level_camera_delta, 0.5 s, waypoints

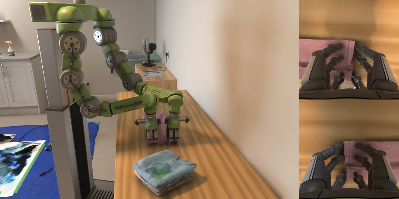R 8 672 1179, 4 100 5, -12 -5 99, 28, tips 19 -22 146, 18 22 146, -18 22 146, -18 -22 147. L 124 672 1191, -5 100 5, 12 5 -99, 28, tips 19 21 146, 18 -23 146, -18 -22 147, -18 21 147. Base. Camera 688, 0 34 94, 100 1 0

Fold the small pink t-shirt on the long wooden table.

R498503509498500500485t500509500i500493501m500493500r500509500 L499503510497500501485t500491500i500508500m500509500r500490500 B500500500
